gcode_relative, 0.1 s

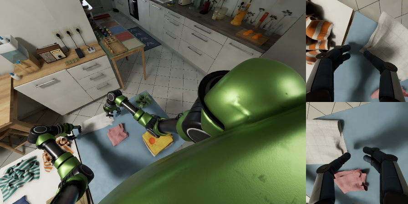R 573 11 866, 0 0 -100, -12 -99 0, 30, tips 0 -24 145, 12 22 147, -12 23 147. L 591 319 859, 1 -1 -100, 32 -95 1, 30, tips 0 24 146, 12 -23 147, -12 -23 146. Base. Camera 91 -38 1649, 43 -31 -85, -58 -82 0

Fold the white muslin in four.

T1 G91 G1 X0.9 Y-9.6 Z9.1 A0.0 B0.0 C0.0 S31.8
T2 G91 G1 X3.9 Y-1.1 Z4.5 A0.0 B0.0 C-2.5 S34.3
T2 M100 (middle) 0.0 -0.9 0.0
